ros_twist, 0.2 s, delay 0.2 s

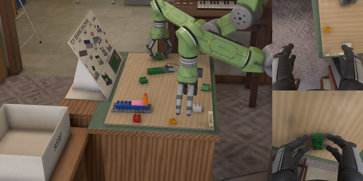R 362 -579 34, 0 0 -100, 100 -6 0, 50, tips 19 -33 147, 18 33 146, -18 33 147, -18 -33 147. L 468 71 135, 0 0 -100, -51 -86 0, 126, tips 18 74 147, 18 -74 147, -18 -74 147, -18 74 147. Base. Camera 968 1285 891, -22 -85 -48, -97 26 -2

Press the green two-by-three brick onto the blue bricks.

right_twist: {linear: {x: 0.000, y: 0.000, z: -0.002}, angular: {x: 0.00, y: 0.00, z: 0.00}}
right_gripper: {position: 0.023}
right_thumb: {thumb_x: 0.000, thumb_y: 0.018, thumb_z: 0.000}
right_index: {index_x: 0.000, index_y: -0.029, index_z: 0.000}
right_middle: {middle_x: 0.000, middle_y: -0.017, middle_z: 0.000}
right_ring: {ring_x: 0.000, ring_y: 0.026, ring_z: 0.000}
left_twist: {linear: {x: 0.000, y: 0.000, z: 0.000}, angular: {x: 0.00, y: 0.00, z: 0.00}}
left_gripper: {position: 0.126}
left_thumb: {thumb_x: 0.000, thumb_y: 0.000, thumb_z: 0.000}
left_index: {index_x: 0.000, index_y: 0.000, index_z: 0.000}
left_middle: {middle_x: 0.000, middle_y: 0.000, middle_z: 0.000}
left_ring: {ring_x: 0.000, ring_y: 0.000, ring_z: 0.000}
cmd_vel: {linear: {x: 0.000, y: 0.000}, angular: {z: 0.00}}
